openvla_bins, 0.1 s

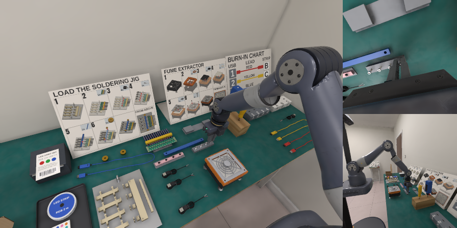R 198 126 860, -8 73 68, 89 -26 38, 8. Base. Camera 701, 8 -72 -69

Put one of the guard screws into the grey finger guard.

128 125 125 128 128 128 0 128 128 128
